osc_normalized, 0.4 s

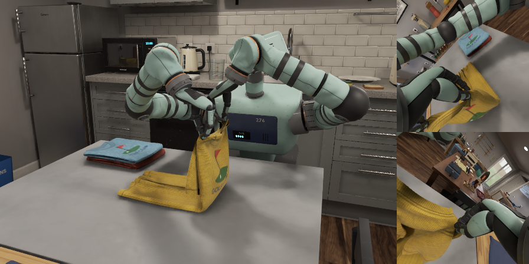R 630 -23 1007, -1 9 -100, 28 96 8, 0, tips 10 34 104, 17 37 104, 3 42 106. L 479 -23 1007, 0 14 -99, -14 98 13, 0, tips 13 -37 105, 19 -48 105, 4 -37 103. Base. Camera 1368 236 1242, -90 -33 -28, -35 94 0

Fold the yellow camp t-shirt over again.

[-0.002, 0.008, 0.003, 0.000, 0.000, 0.000, 1.00, 0.000, 0.000, 0.000, 0.000, 0.000, 0.000, 0.000, 0.000, 0.000, -0.003, -0.005, 0.003, 0.000, 0.000, 0.000, 1.00, 0.000, 0.000, 0.000, 0.000, 0.000, 0.000, 0.000, 0.000, 0.000, 0.000, 0.000, 0.000]
